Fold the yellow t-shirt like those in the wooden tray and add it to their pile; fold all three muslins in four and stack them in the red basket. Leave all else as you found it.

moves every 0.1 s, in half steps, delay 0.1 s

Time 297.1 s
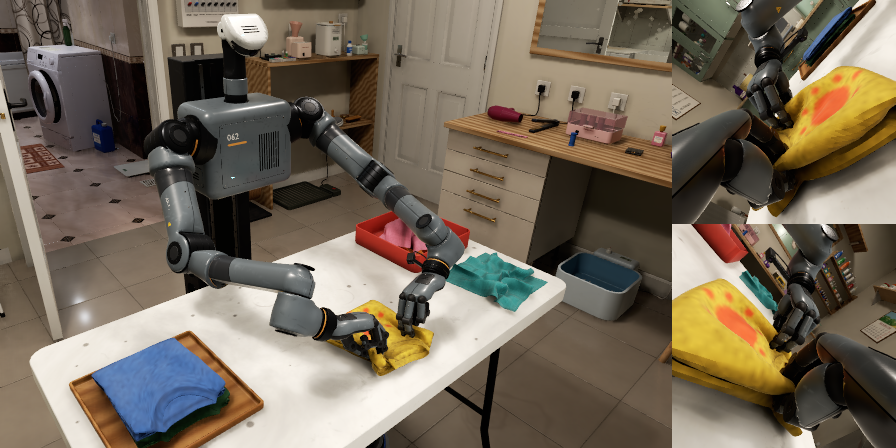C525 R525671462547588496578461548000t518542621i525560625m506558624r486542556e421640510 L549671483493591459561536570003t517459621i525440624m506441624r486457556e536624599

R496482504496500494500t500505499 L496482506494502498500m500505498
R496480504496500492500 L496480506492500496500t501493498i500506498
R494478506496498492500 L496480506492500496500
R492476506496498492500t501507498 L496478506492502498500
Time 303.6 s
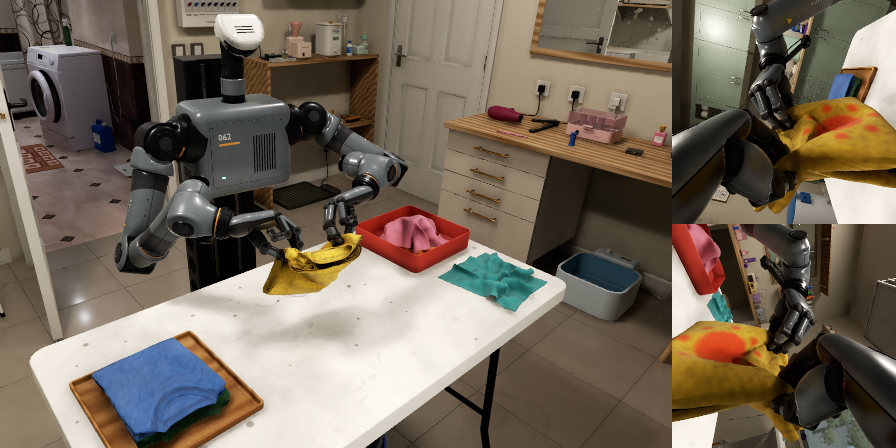C525 R478622477569561461571453552001t517541622i525559625m506558624r486542556e381654531 L506622495503569428582539542003t518460622i525440624m506442624r486457556e548624623

B500500463
L502500502 B500500481
L504500502
R504500502
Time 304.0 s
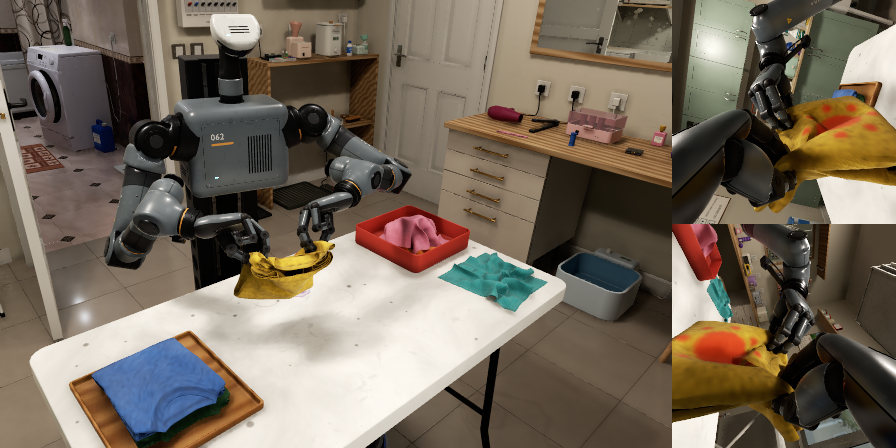C525 R465622473565561454576453545001t517541622i525559625m506558624r486542556e371654537 L494622488496569428586539534003t518460622i525440624m506442624r486457556e548624608

hold
hold
hold
hold
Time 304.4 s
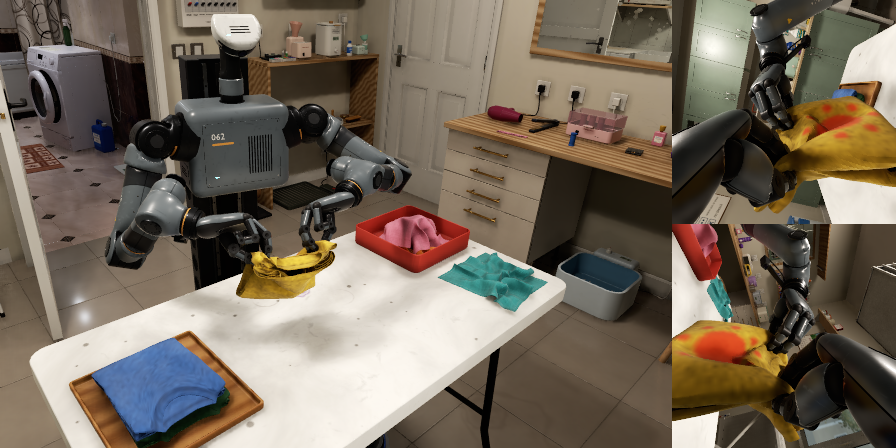C525 R466622473565561455576453545001t517541622i525559625m506558624r486542556e372654537 L495622488497569428585539534003t518460622i525440624m506442624r486457556e549624609

hold
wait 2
R484498486500498500500 L482498490500498500500
R470498474502494498500 L466496479500494498500
R463496467502492498500 L458496475502492496500
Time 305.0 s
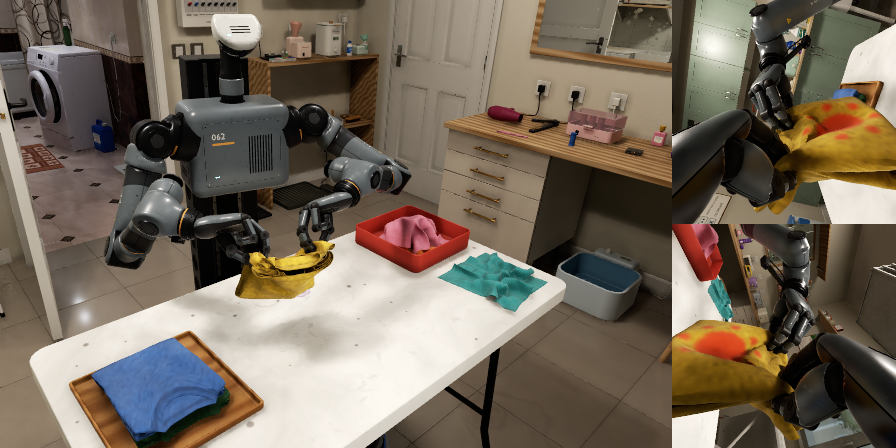C525 R464622471565561455575453546001t517541622i525559625m506558624r486542556e371654536 L493622487497569428585539535003t518460622i525440624m506442624r486457556e548625607

R463496467502492498500 L458496475502492498500
R464496469502494498500 L458496477500494498500
R464496469502494498500 L460496479500494498500
R464496469502492498500 L460496479500492498500
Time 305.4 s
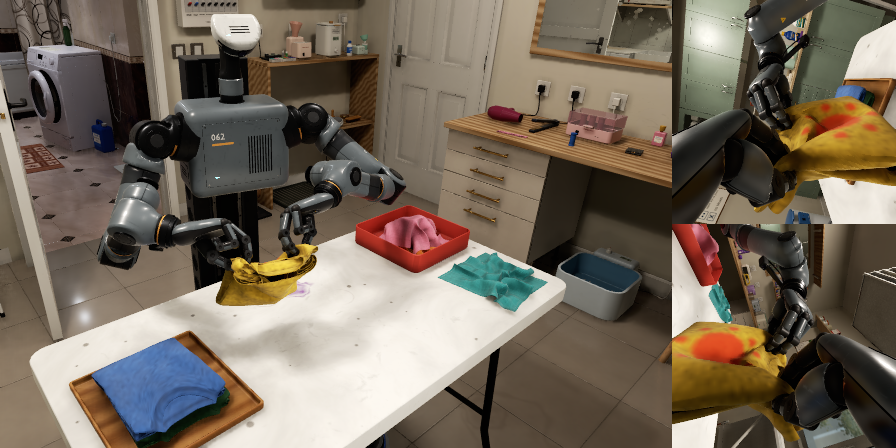C525 R456621465569561460572451549001t517541622i525559625m506558624r486542556e369652533 L484621482503570429584537540003t518460622i525440624m506442624r486457556e543628598

R464496469502492498500 L460496477502492498500
R464498469502494498500 L460498477502494498500
R464498471500494498500 L462496477500494498500
R464498471500494498500 L460498479500494498500
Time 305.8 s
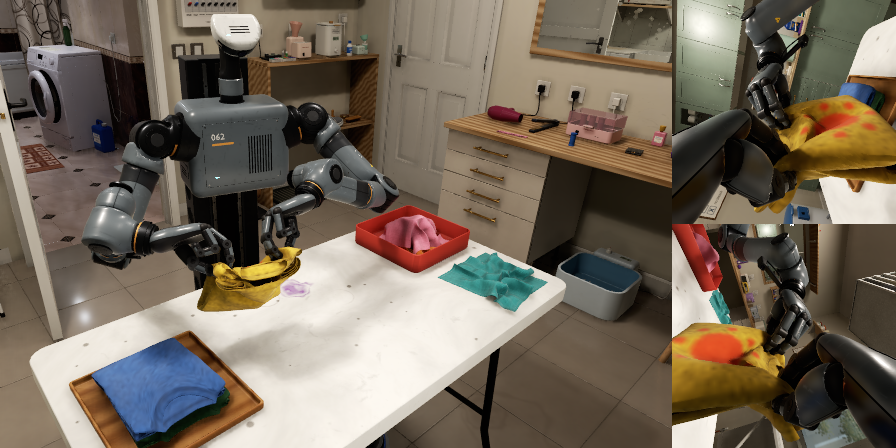C525 R448621458572560464568449552001t517541622i525559625m506558624r486542556e368649529 L476621477507571430582536545003t518460622i525440624m506442624r486457556e537631589

R464498471502494498500 L460498479500492498500
R466500471502494498500 L460498477500492498500
R466500471502494498500 L462498477500494498500
R466498473500494500500 L464498479500496498500
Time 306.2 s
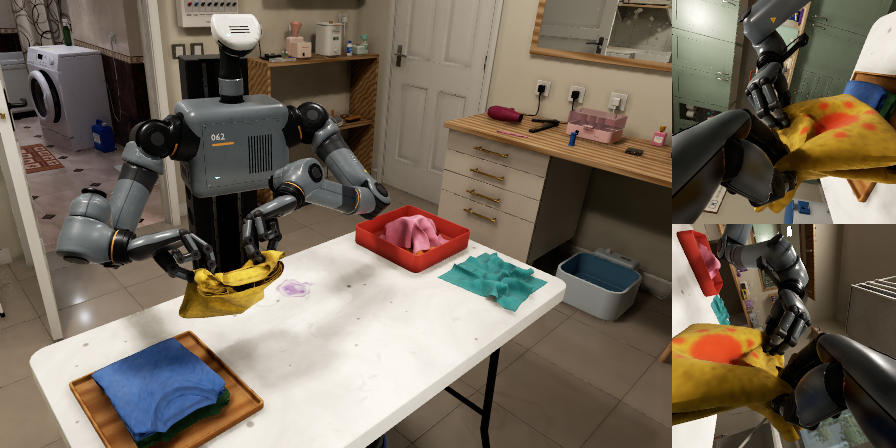C525 R441621453575559469565447555001t517541622i525559625m506558624r486542556e367646525 L467620472512571431580534549003t518460622i525440624m506442624r486457556e530633581

R466500475 L464500481500496500500
R466498473498498502500 L462500479
R466500473498498502500 L462500479498498502500
R466500475498498502500 L464500479498498502500
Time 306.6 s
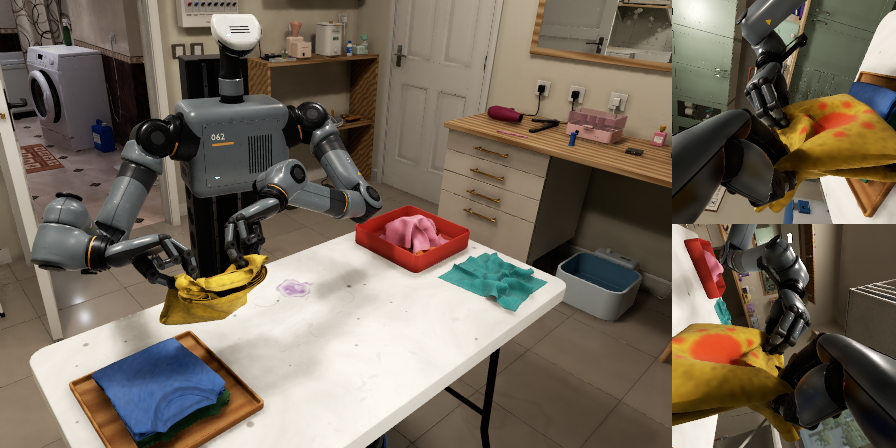C525 R434620447575559470563448557001t517541622i525559625m506558624r486542556e366642521 L460620467514571431579534551003t518460622i525440624m506442624r486457556e524633574

R466500475500498502500 L464500481498498502500
R468500476500498502500 L464498481498498502500
R468500476498498502500 L464500479498498502500
R466500475498498502500 L464500479498498500500
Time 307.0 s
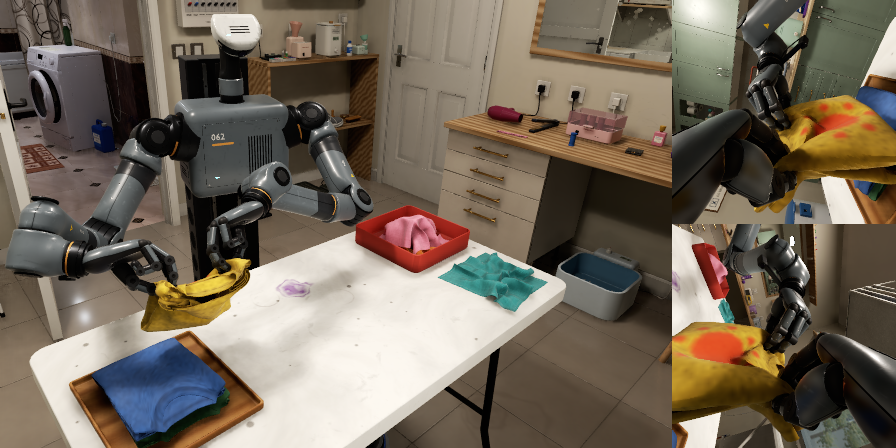C525 R427621441575560471563449559001t517541622i525559625m506558624r486542556e365639518 L452620463514571431577536552003t518460622i525440624m506442624r486457556e517633569

R466500477498498502500 L464500481498498502500e476490478
R466498477498498502500 L464500481498496502500e488480478
R468500478498498502500 L466500481e494474476
R468500478498498504500 L466500481498498502500e494472476
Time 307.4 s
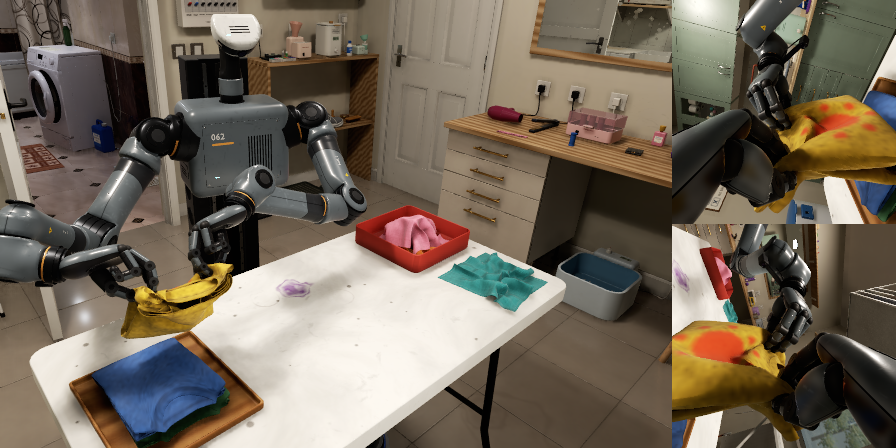C525 R419621436575560472562451560001t517541622i525559625m506558624r486542556e364634514 L444621458515570431576537554003t518460622i525441624m506442624r486457556e513630564

R466502477 L466500481498498502500e492470476
R466500479500498502500 L466500481498498502500e490470476
R468500480498498502500 L466500481498498502500t501491497m500505498e488470476
R468500480498498502500 L466502481498498502500t501489496i499508497m500506497e486472478
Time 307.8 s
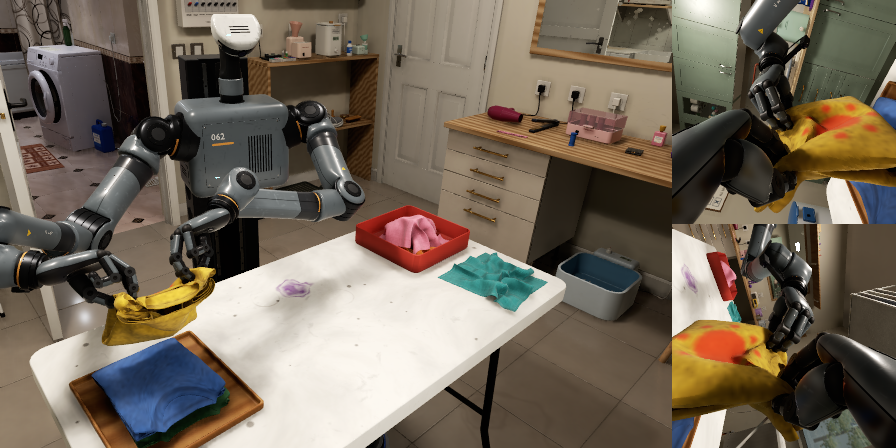C525 R412621432575561473562452562001t517541622i525559625m506558624r486542556e363629510 L437621454515570430575538554003t518460622i525441624m506442624r486457556e511624559

R470502482 L468502484498498502500t501492497i499506498m500505498e480480482
R482500488e490478490 L480500492
R494500496 L494500498
R500498502498500502500
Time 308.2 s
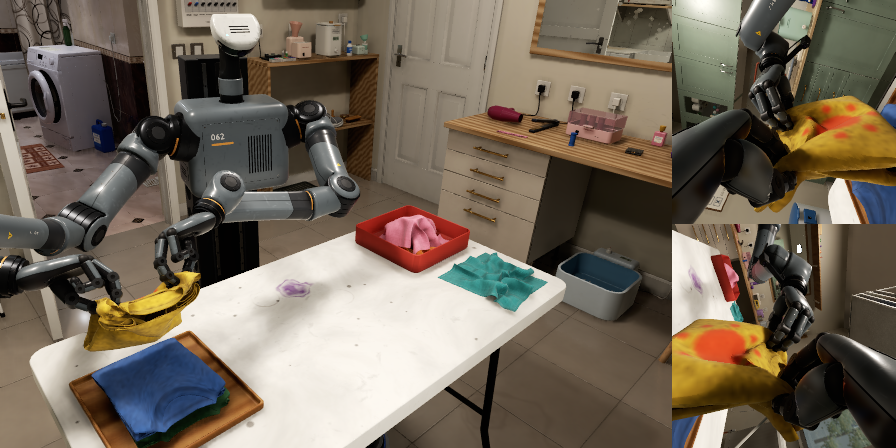C525 R407621428574561473562453563001t517541622i525559625m506558624r486542556e362624507 L431621451516569430574539555003t517460622i525441624m506442624r486457556e507620555

hold
R500500500
hold
hold
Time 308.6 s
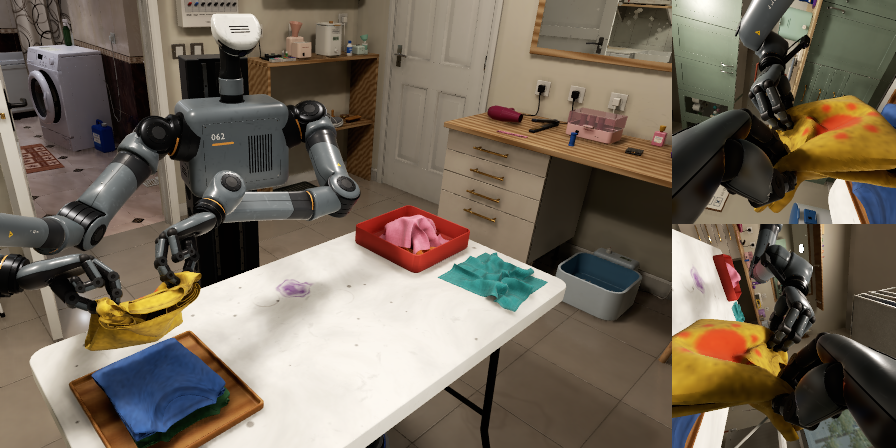C525 R407621429574561472562454563001t517541622i525559625m506558624r486542556e361624508 L431621451515569429574540555003t517460622i525441624m506442624r486457556e507620555

hold
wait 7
R492508508 L492508510
R486518516e480512516 L484518518
R486524518502500500500e474510520 L484522518502498500500
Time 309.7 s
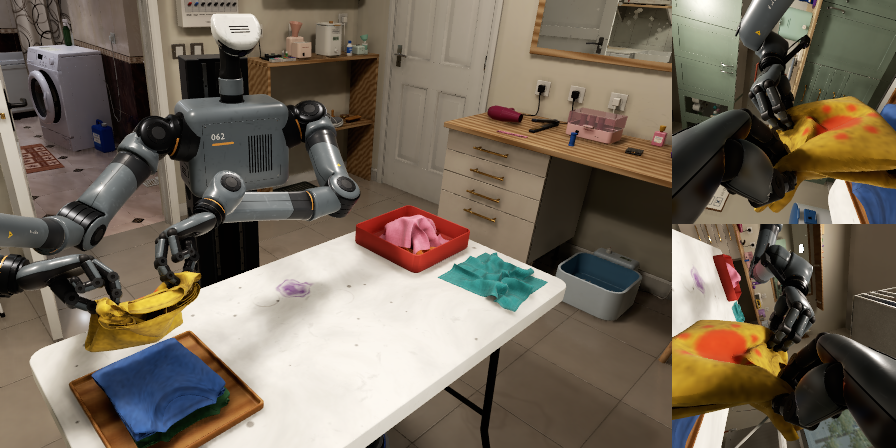C525 R407622429574561472562454563001t517541622i525559625m506558624r486542556e361624508 L431622452515569429573540555003t517460622i525441624m506442624r486457556e507620555

R488522514502500502500e478506516 L488522514
R492522508e488506512 L492524508502500500500
R498522504500500502500 L496524506502500500500
R500522502 L498522504
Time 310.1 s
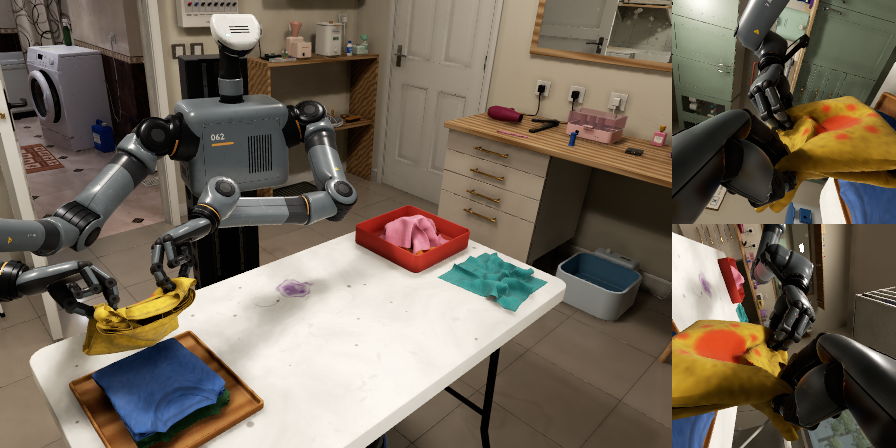C525 R404627432573562473563454563001t517541622i525559625m506558624r486542556e356626512 L428627455516570430573539556003t517460622i525441624m506442624r486457556e506624557

R500522502502502502500 L500522502502500500500
R502522496502502506500 L504522496506498502500
R508520490504502508500 L510520490508498504500
R516518484506502510500 L516520482508498506500
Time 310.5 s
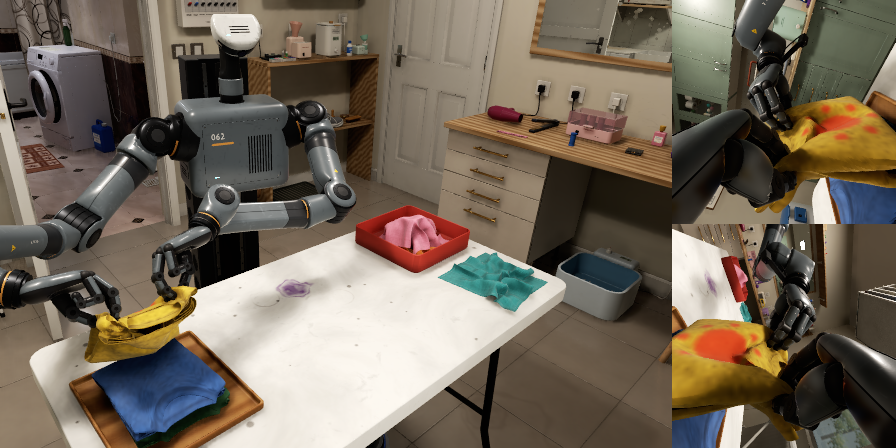C525 R404632432572564473564454562001t517541622i525559625m506558624r486542556e356627512 L428632455516572432573538557003t517460622i525441624m506442624r486457556e505625558

R522520478506504510500 L522520478508498504500
R524520476504504510500 L522520476510498504500
R522522478504502510500 L522520476510498506500
R520522480506504512500 L520522478510498506500
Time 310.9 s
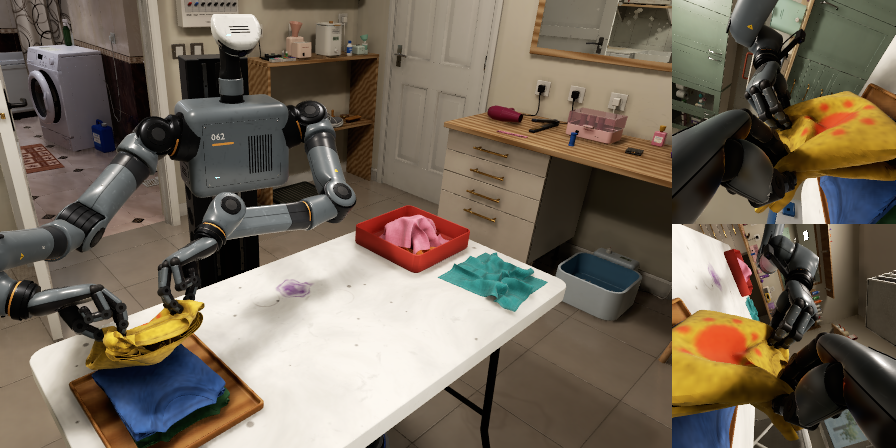C525 R408637428566570474569457558001t517541622i525559625m506558624r486542556e360625509 L432637450515577437570537561003t517460622i525441624m506442624r486457556e505625557

R518524480506504512500 L520526480510498504500
R516526482506504512500 L518526482510498504500
R516528482506506512500 L518528482512498506500
R516528482506506512500 L516528484512498506500
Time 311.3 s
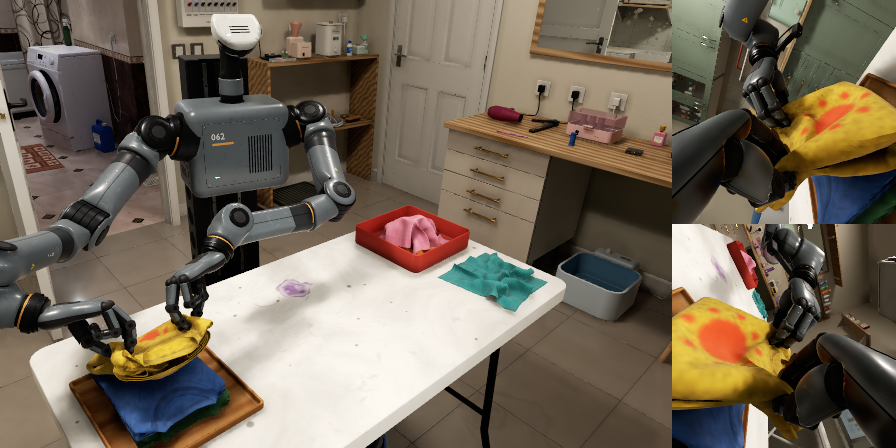C525 R412642423560577476573460555001t517541622i525559625m506558624r486542556e365622505 L436642446512582443568535565003t517460622i525441624m506442624r486457556e504623556

R514526484506504512500 L516526486510498504500
R512526486506504512500 L514526488510498504500t501489496i499507498m500506497
R510524488506504510500 L512526488510498504500t501491497m500505498
R508524490504504510500 L510524490510498504500i500506498
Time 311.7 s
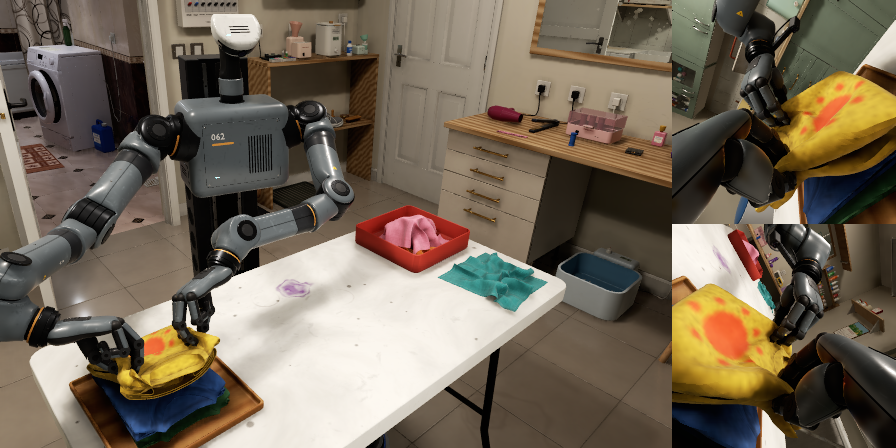C525 R415649420552583478578464550001t517541622i525559625m506558624r486542556e369619502 L439649443510586451566532568003t517460622i525441624m506442624r486457556e503622555

R508524490504504510500 L510522492508498506500t501489496i499507497m500506497
R508524492506504510500 L510522492508500506500t502486495i499508497m500508497
R508520492506504510500 L510522492508500504500t502484494i499510497m500509496
R504512496 L506512496506498502500t502481492i499511496m500510495
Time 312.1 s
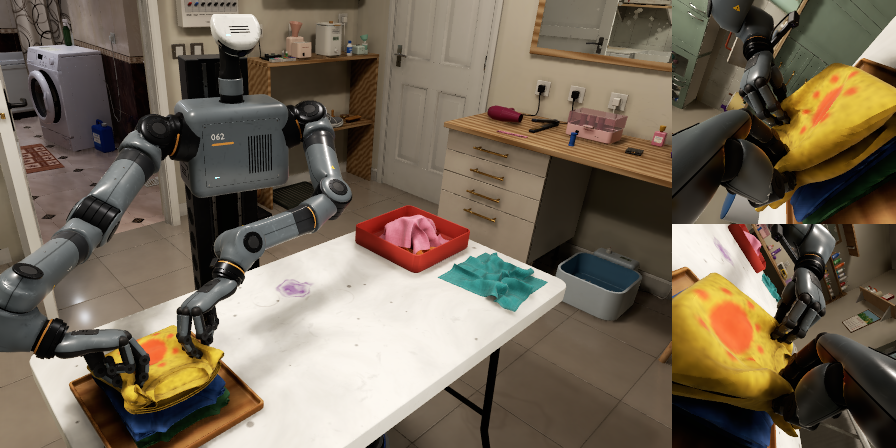C525 R417654418545587481582468547001t517541622i525559625m506558624r486542556e373617500 L441654441507590457564529571002t517460622i525441624m506442624r486457556e502621554

Lt503479491i499513496m500511495
L500500502500500500500t502482492i499511496m500510495
Lt501489496i499507497m500506497
Lt501492497i500506498m500505498
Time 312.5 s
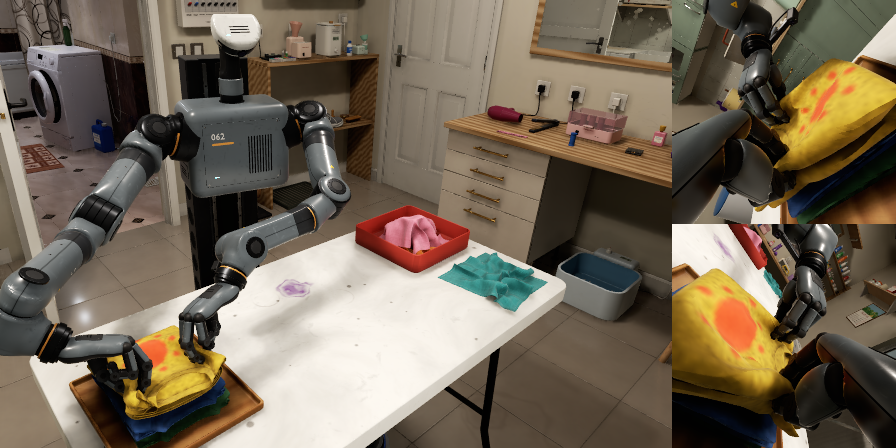C525 R417656418543588481583469546001t517541622i525559625m506558624r486542556e375616499 L442656441506591459564528572002t517460622i525441625m506442624r486457556e501621554

hold
hold
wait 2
R500506496500502506500 L502506500506500500500
R498512494500502510500 L504512498510498498500
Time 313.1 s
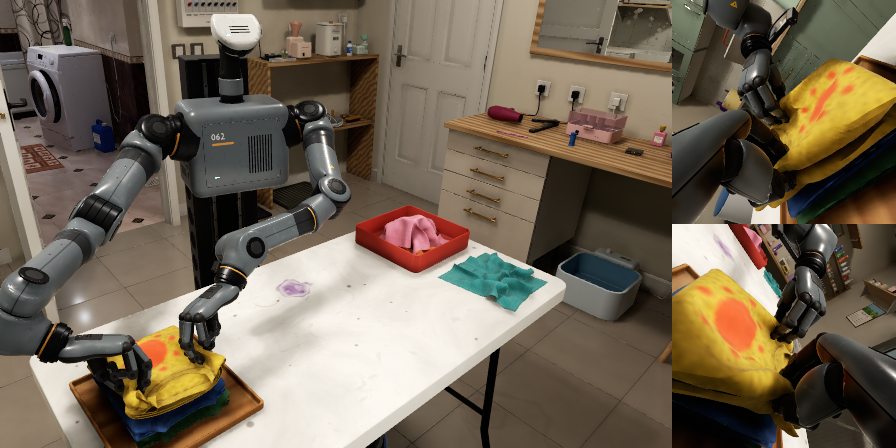C525 R417656418543588481584469546001t517541622i525559625m506558624r486542556e375616499 L442656441506591459564528572003t517460622i525441625m506442624r486457556e501621554

R500514494500502510500 L506514498512496498500t501490497
R500514492500502510500t501509497i499493498m500494498 L506514498512496498500t501488496i499508497m500507497
R498510494500502510500t501511496i499491497m500493497 L506510500512498498500t502485495i499510497m500509497
R498506494500504510500t501512496 L506506500512498498500t502484494m500509496
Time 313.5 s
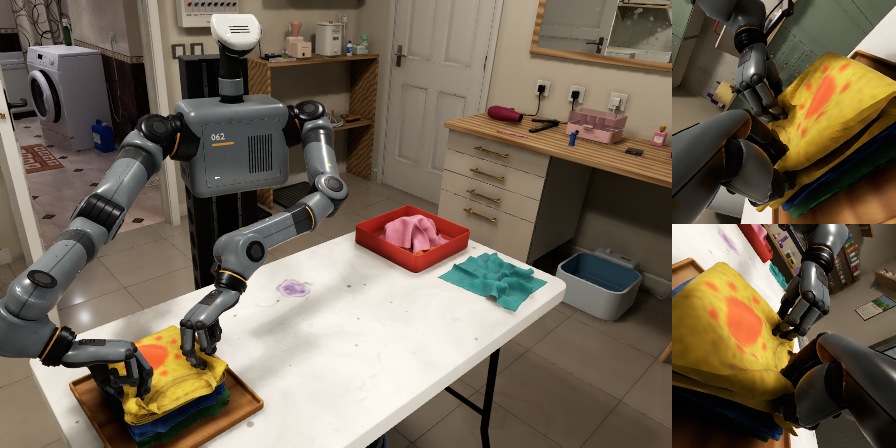C525 R417659416536591481586475544002t517541622i525559625m506558624r486542556e377615498 L443659440507594466562522575003t517460622i525441625m506442624r486457556e499619552

R496504496500504508500t501511496 L506504502510498498500t502485494
R496502496500502506500t501510496i499491497 L504502502506498498500
R494502496498502504500t501506498i499493498m500495498r500500502 L506502502504498496500t501491497i499509497m500507497r500501502
R496502496498502504500t500498500i500497499m500499499r500498506 L508502504504498496500t500500499i500504499m500502499r500501505
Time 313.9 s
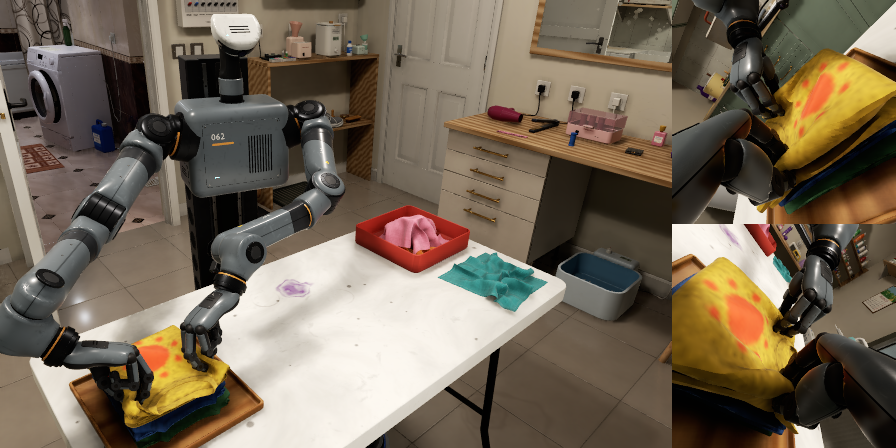C525 R417660416531593481588480543001t517541622i525560625m506558624r486542556e377614498 L443660441508596472562517577002t517459622i525440625m506441625r486457556e497616551

R494502496498502504500t500492501i500501499m500503500r500499506 L508502504504498496500t500508501i500500499m500498499r500503507
R494500494498502504500i500499499m500502500r500499505 L508502502504498496500m500500499r500502507
R496500496498500504500t499490501i500500499m500505500r500499505 L506502502506498496500t500510501i500499499m500497499r500501505
R498500496498500504500t499495501i500499499m500503500r500499504 L504500504t500506501r500500504
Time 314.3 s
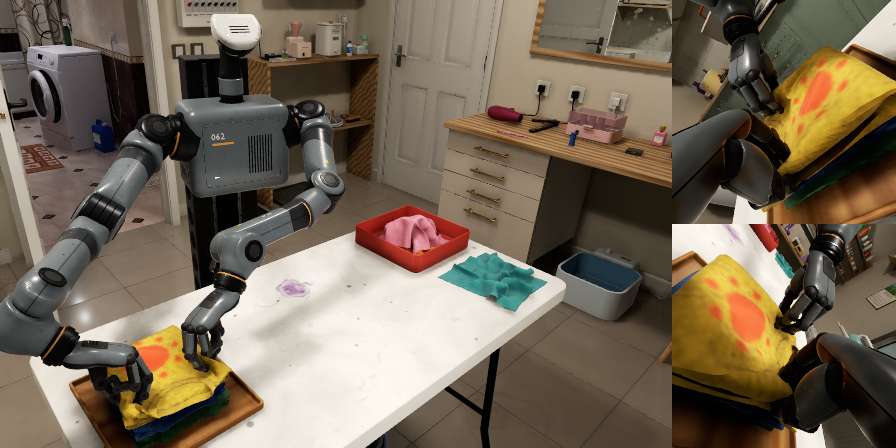C525 R416660415528594479589482542011t517535623i525564625m506560625r487541563e377615498 L444660441511596475562513578010t517465623i525438625m506439625r487460563e497616550

R496500496498502504500t500495500i500501499m500504500 L504500504504498498500t500505500i500496499m500495499
R496500496498502504500t500498500 L504500504504498496500m500497500r500500501
R496502496498500504500t500497500i500502499m500504500 L502500504504498496500t500503500i500496499m500497500
R494500496498500504500 L504500504504500498500
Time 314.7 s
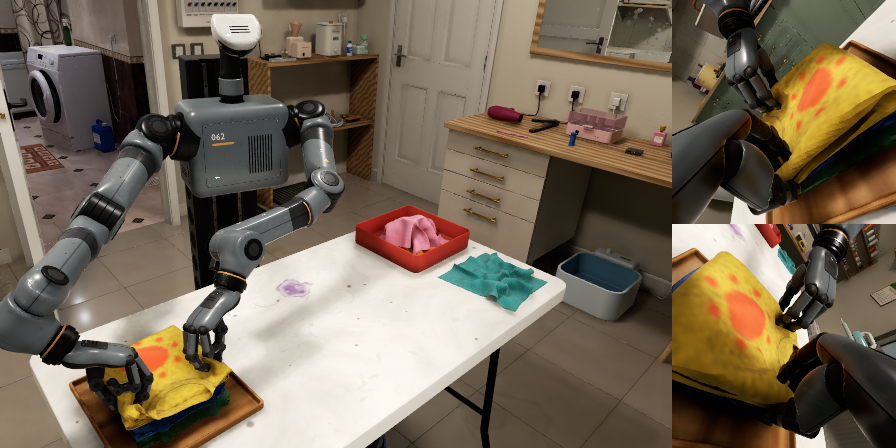C525 R415660414525594478590485541021t517529624i525567625m506564625r487540566e376615498 L445660442513597478561510579021t517472623i525434624m506434624r487460567e497615550

R492500494498502504500t500498500 L508500506504500498500i500498500
R490500490498502504500i500498499 L510500508504498496500
R488500486498502506500i500496499 L512502510504498496500i500501501m500501500
R484500484498502506500i499494499 L514502512506498496500i500502501e516494500
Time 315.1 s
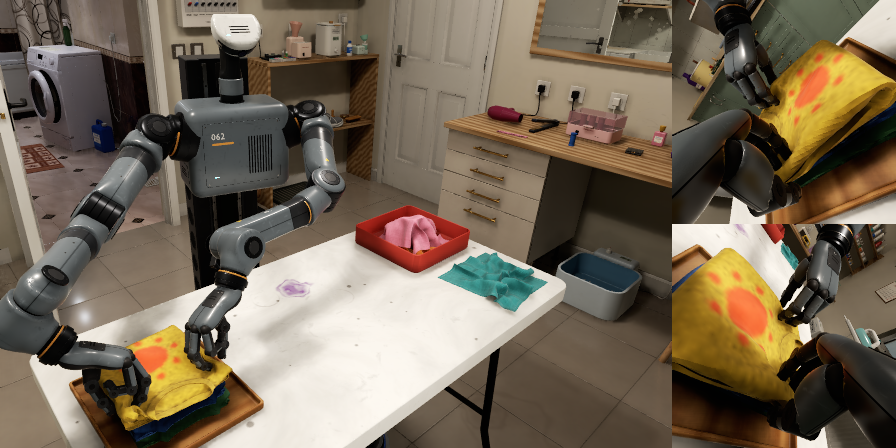C525 R414660413523595477590488541026t517527624i526571625m506567625r487540566e377613498 L446660444515597481560506580026t517473624i526430624m506431625r487460567e497614550

R482502484498502506500 L518502514506498496500m500503500
R484500484498502506500i500495499 L520502516506498496500i500504500
R488500486496502506500m500499500 L518502516506500496500i500505499m500504499
R488498488498502506500t500499500i500498500m500501500 L518500514504498496500t500501500i500504499m500503499
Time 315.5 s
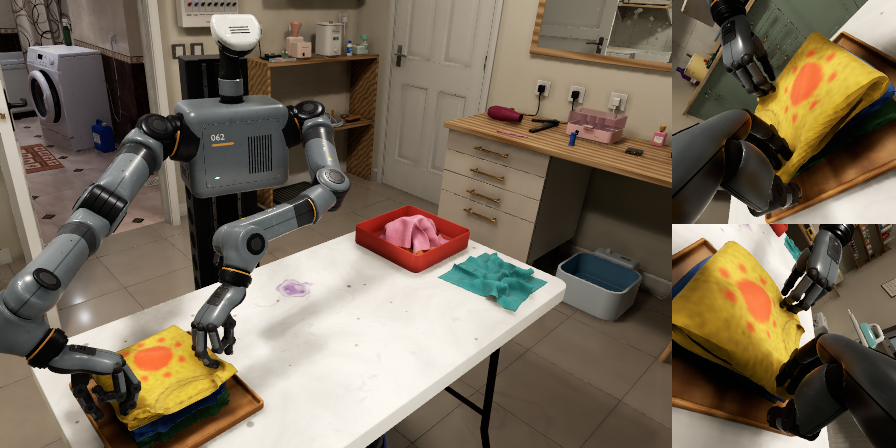C525 R410660409519595475591492540025t517527624i525568624m506568625r487540566e380607495 L449660447518597484560502580027t517474624i526429625m506431626r487460567e501614550

R486486492500502502500m500501500 L514488514500498500500i500503499m500504498
R488468496500504498500t500498500i500499500 L506470516496498504500t500502500m500501499
R488452504502504496500i500503500m500501500 L502452520494498504500i500499500m500498500
R486444510504504494500t500498500i500504501m500501500 L500444524496496504500i500497500m500497500
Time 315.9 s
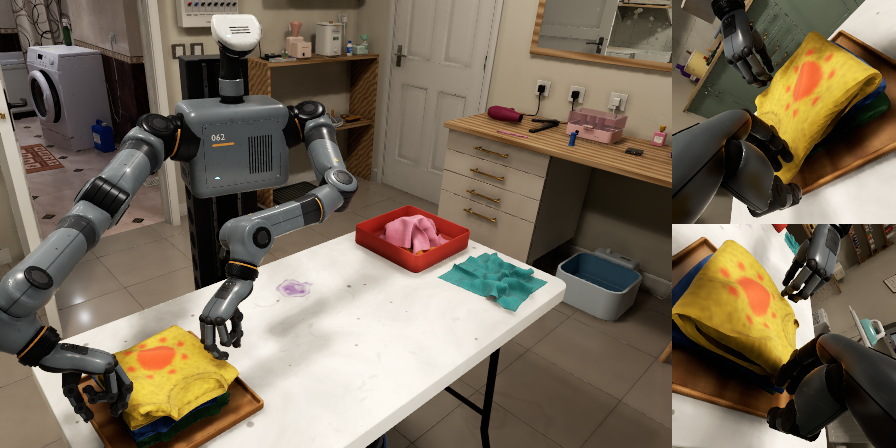C525 R407657407517595474592494538025t516526624i525566624m506568625r487540566e381604494 L452657450518597484559502581025t517475624i525433624m506434624r487460567e506615552

R488448514504504494500m500501500 L500446526496494504500t500501500m500497500
R490456520506506494500i500502500m500501500 L500456528498492506500t500501500i500497500
R492460528508506494500t500499500i500501500m500501500 L499460532500492506500t500501500
R493462536508506494500t500498500i500501500m500502500e452528523 L495462538500492504500t500502500m500498500
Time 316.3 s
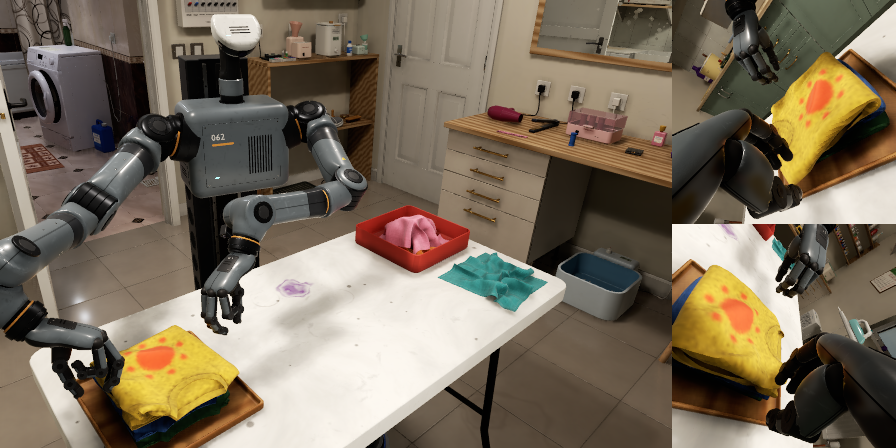C525 R405646410520595476593489534029t516524624i526570625m506569625r487540566e373608497 L452646455515597482555507583029t517476624i526430624m506430624r487460567e512615555

R495462544506506496500i500501500 L493462542498492504500
R497466546506506496500m500501500 L493466542498492504500t500501500
R498480530506504496500 L496480528
R500494510
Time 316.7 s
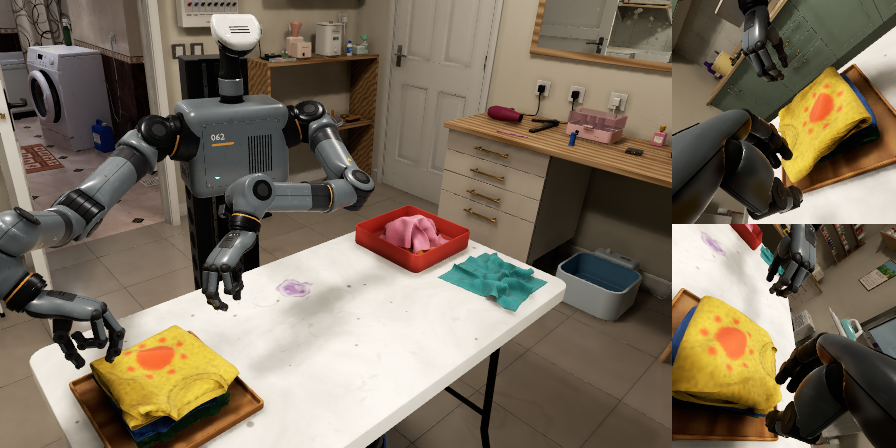C525 R403638419521596480595485529032t516522624i526571625m506571625r487540566e362615503 L451638464513597481549510586032t517478624i526429624m506429624r487460567e517616557

L502500498502500500500
hold
hold
hold
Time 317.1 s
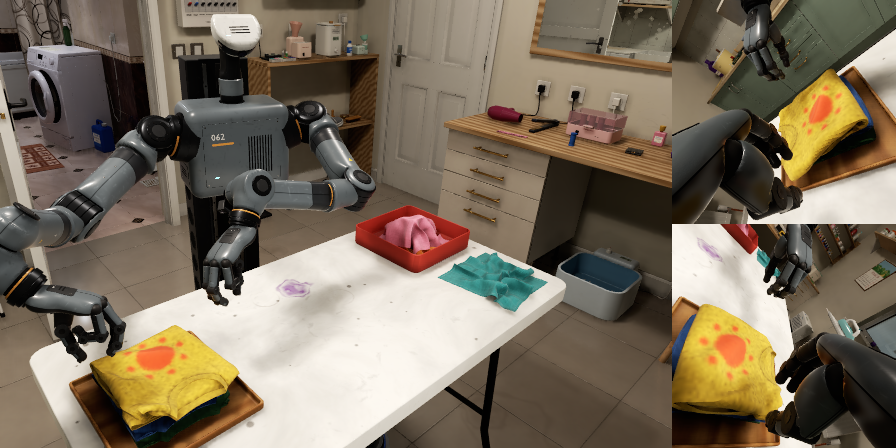C525 R403637420522596481594484528033t516522624i526571625m506571625r487540566e361616503 L451637465513598482549510587032t517477624i526429624m506429624r487460567e517616557

L493516464498502502500t500499500
L487534426496504502500t501493499i500502500m500502500r500500499
L485540416494506500500t500497500r500499500
L487536422492506500500t500495500i500504500m500504500
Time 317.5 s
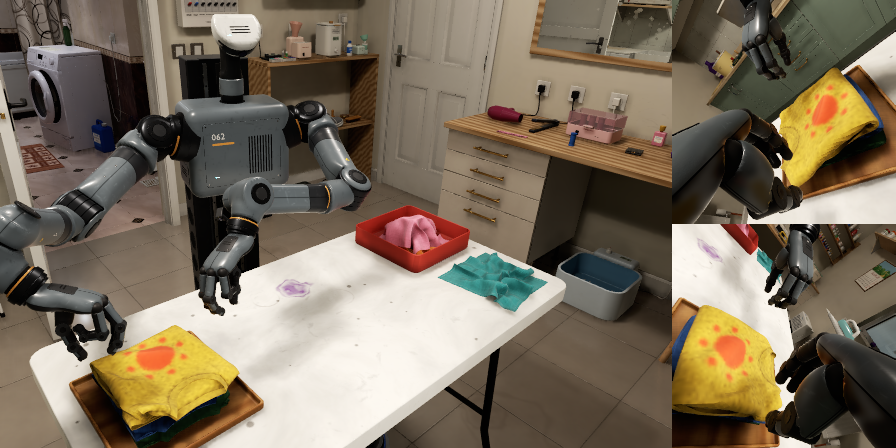C525 R404637420522596481594484529033t516522624i526571625m506571625r487540566e362616503 L450640457512597481550511586030t517476624i526430624m506429624r487460567e513615555

L489534434492506502500i500504500m500504500
L491532444492506502500t500497500i500504500m500504500
L495532458492506500500t500496500i500504500m500504500r500501500
L494532470492506500500t500496500i500504500m500504500
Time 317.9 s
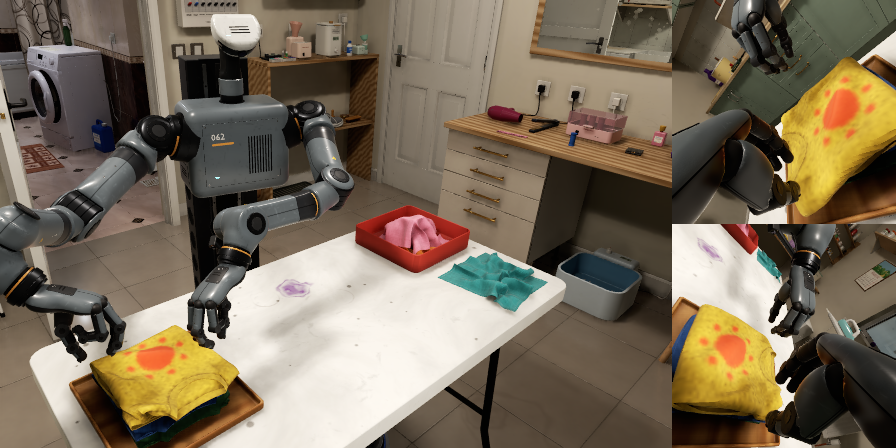C525 R403637420522596481594484528033t516522624i526571625m506571625r487540566e361616503 L447648442511597476554514583021t517471624i525434624m506433624r487459567e502613550

L496532482494504502500i500504500m500504500
L498532490496502502500t500495499r500500499
L500532494t500499500r500499500
L500530496498500500500t500494498i500503499m500502499r500500499
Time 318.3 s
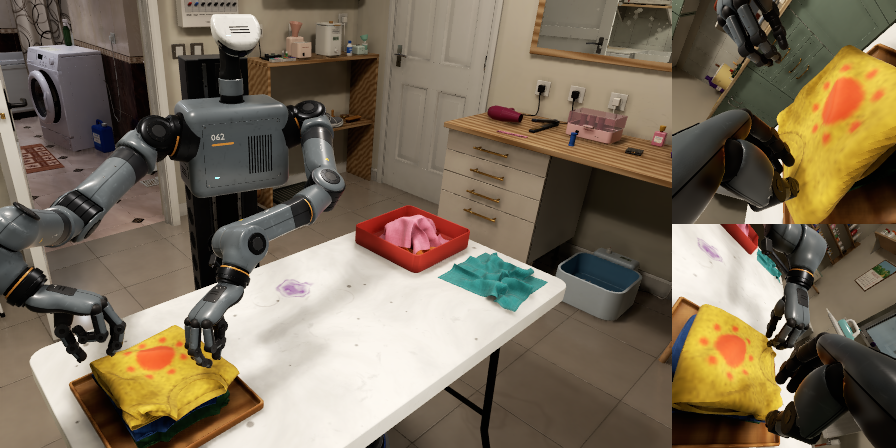C525 R403637420522596481594484528033t516522624i526571625m506571625r487540566e361616503 L446655438509596473556518581012t517467623i525439624m506438624r487460567e497614550

L498524496t500502500i500500501m500501500r500500501e496498500
L498516496498500502500i500499500e500494498
L496506494t500504501e496490496
L494504492i500499500e490488494
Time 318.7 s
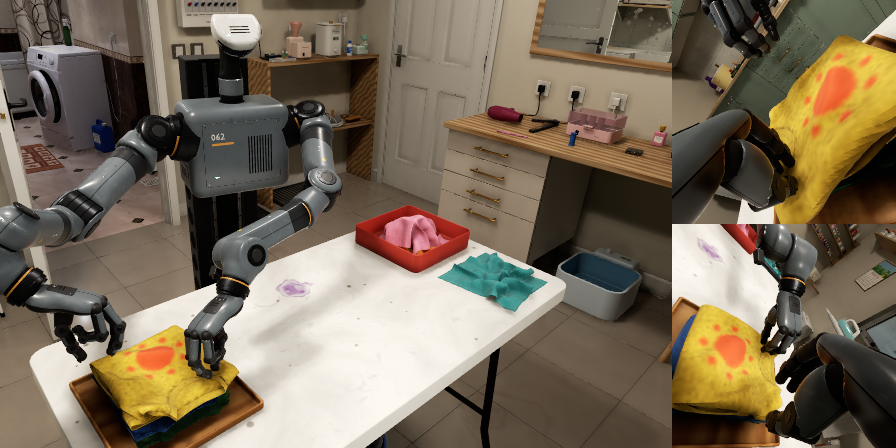C525 R403637420522596481594484529033t516522624i526571625m506571625r487540566e362616503 L446660436509595471556519580010t517466623i525440625m506439624r487460567e496614549

L490504488t500502501e482484492
L488504486t501498500i500501500m500501500r500500499e476484492
L488504486t501492498i500504499m500503499r500500497e474482492
L488504486t502488497i500505499m500504499e472484494
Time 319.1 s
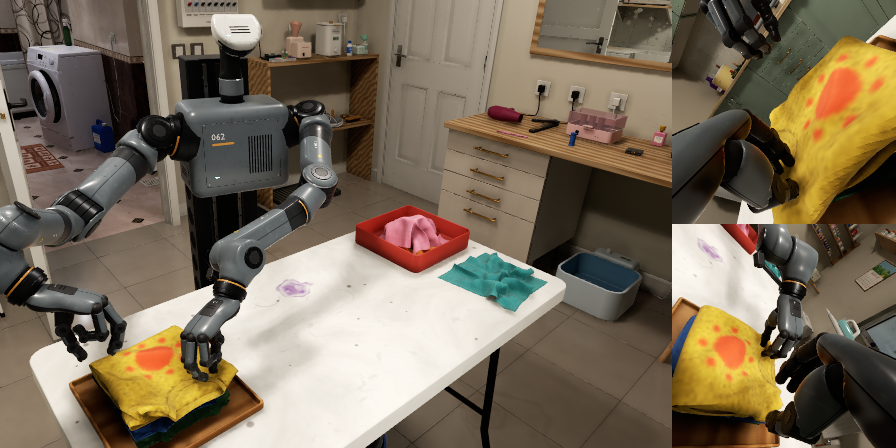C525 R404637420522596481594484529033t516522624i526571625m506571625r487540566e362616503 L444660434509595471556519580014t516470624i525439625m506439624r487460567e492611548

L490504488t502492498i500503499r500500497e476484494
L492500492t501497500i500501500m500501500r500500498e484488496
L496490496t500501500i500498500m500499500r500500499e498488498
L498480500t500505501i500496501m500496501r500500502e510486496
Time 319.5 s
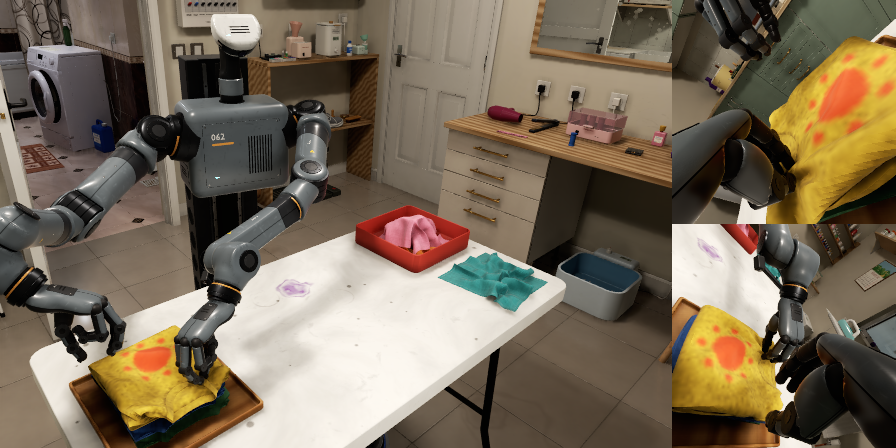C525 R403637420522596481594484528033t516522624i526571625m506571625r487540566e362616503 L442660432509595471556519580002t517461622i524443623m506443623r487460563e488607546

L498468502t500507501i500495501m500495501r500500503e520476494
L500462504t500507501i500495501m500495501r500500503e524470494
L500460510500494500500e530474496
L504462518502490500500t500504500i500497500m500497500
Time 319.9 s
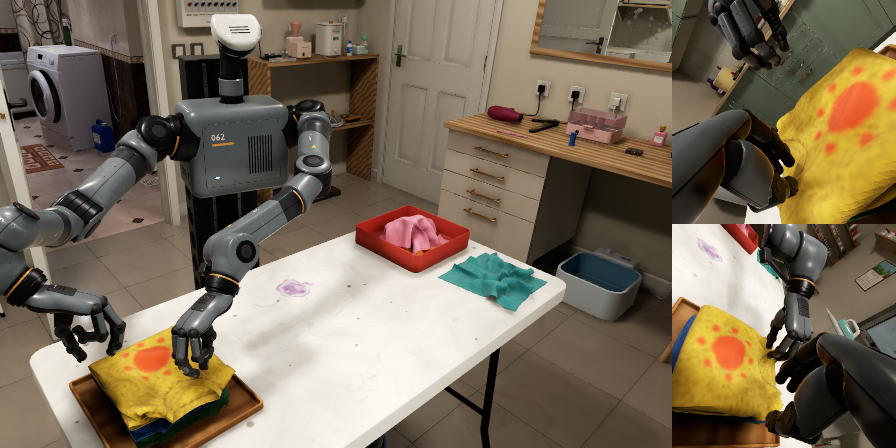C525 R403637420522596481594484528033t516522624i526571625m506571625r487540566e361616503 L442654432509595471556519580013t517467623i525438625m506438624r487460566e491603545

L508462530504488502500
L513464542506488502500t500503500i500497500m500498500
L517464556506488502500i500498500
L521462566504488500500t500502501i500498500m500498500
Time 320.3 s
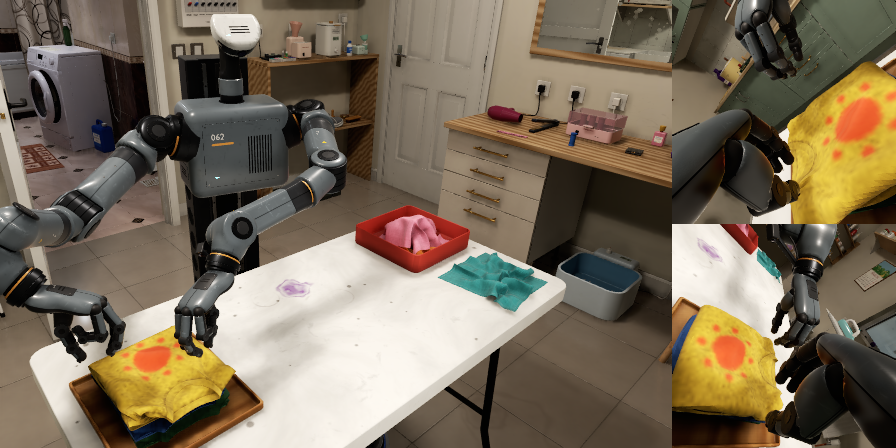C525 R403637420522596481594484528033t516522624i526571625m506571625r487540566e361616503 L443646438510596474549518585020t517471623i525435625m506435624r487460567e501600546

L523460576504488500500m500498500
L525464576506488502500i500499500
L517478548
L506492518
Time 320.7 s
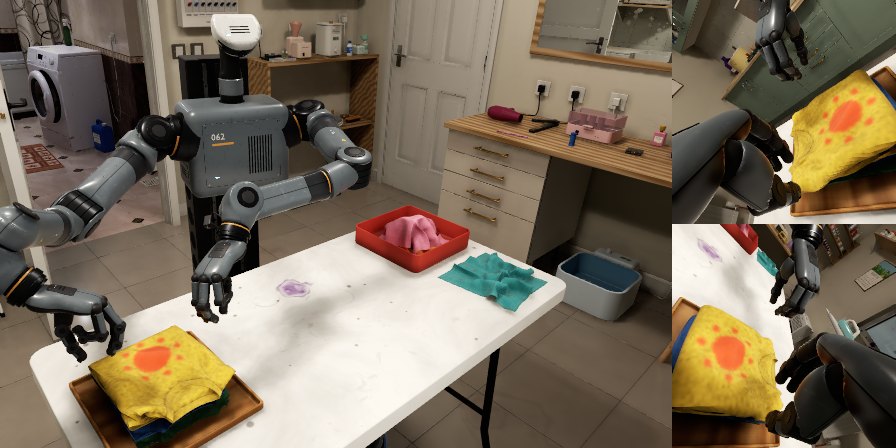C525 R403637420522596481594484529033t516522624i526571625m506571625r487540566e362616503 L448638454511597477541517590024t517473624i525433625m506433624r487460567e517599552

hold
hold
hold
hold
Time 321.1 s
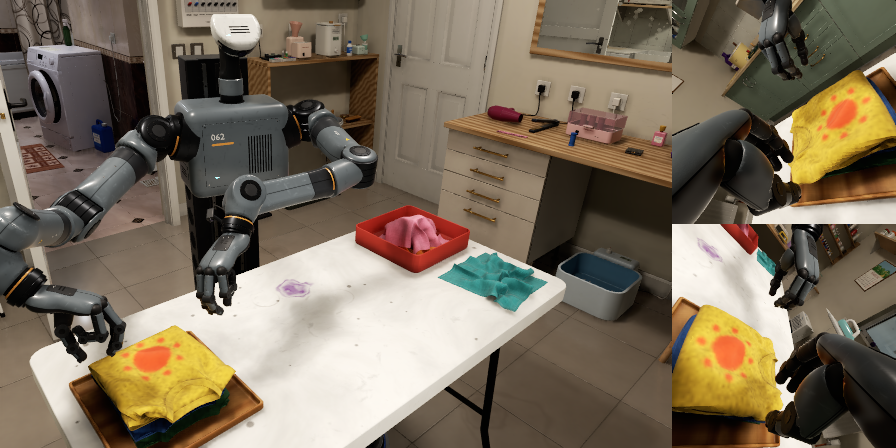C525 R403637420522596481594484528033t516522624i526571625m506571625r487540566e362616503 L449637456511597478540515590024t517473624i525433625m506433624r487460567e518599552

B500500503
B500500512
B500500525
R504500500 L504500500 B500500540
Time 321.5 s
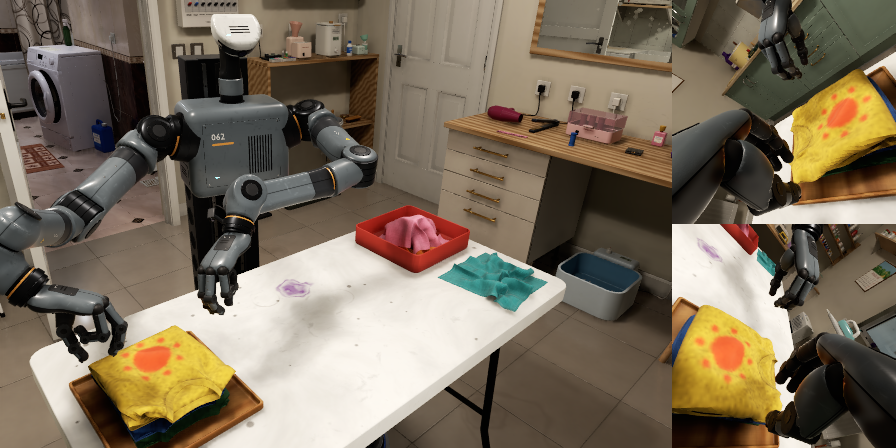C525 R405637420522596481594484529033t516522624i526571625m506571625r487540566e363616503 L450637456511597479539515591024t517473624i525433625m506433624r487460567e519599553

B500500552
R506498502 L506500502 B500500561
R504498502 B500500568
B500500573
